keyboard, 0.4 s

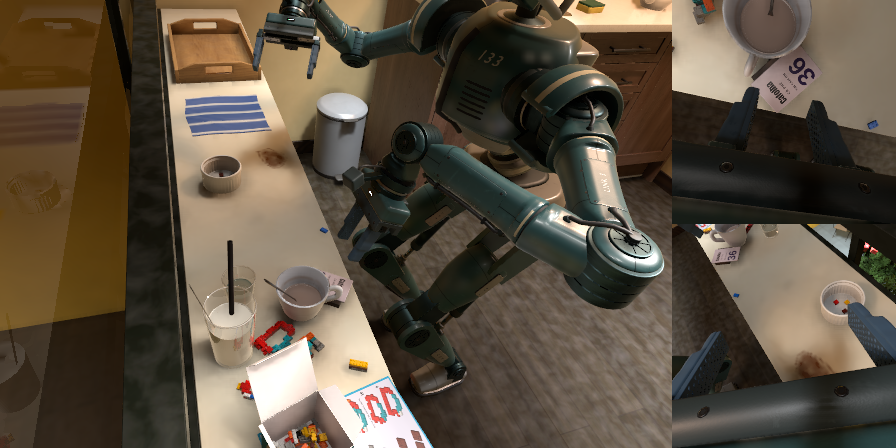R -72 435 980, -10 56 -82, -99 1 12, 110. L 82 548 560, -37 92 -14, -31 2 95, 45. Camera 666, 7 67 74, 99 -10 0

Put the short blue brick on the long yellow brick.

L> a7 f9 w47 e16
